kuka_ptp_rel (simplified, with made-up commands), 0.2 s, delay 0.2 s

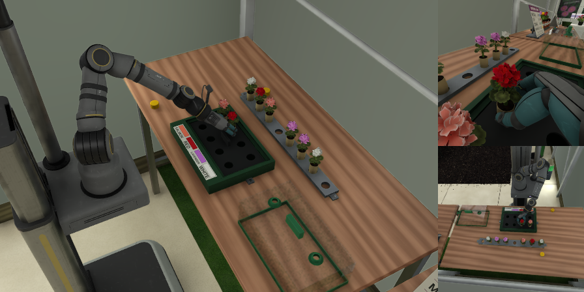R joints -72 50 -62 117 -27 15 152, 545 31 53, 64 9 -76, 14 -99 0, 21, tips 13 20 105, 18 54 105, 3 53 106. Torso joints 532. Base. Camera -7 -993 1116, 31 64 -70, 90 -44 -1

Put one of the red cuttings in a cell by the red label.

PTP_REL {A1 -0.66, A2 -0.57, A3 -0.49, A4 0.50, A5 -0.13, A6 0.22, A7 -0.14}
GRIP(27.5)
SET_thumb({thumb_x -0.1, thumb_y -2.4, thumb_z 0.1})
SET_index({index_x 0.0, index_y 2.1, index_z 0.1})
SET_middle({middle_x 0.0, middle_y 1.7, middle_z 0.1})
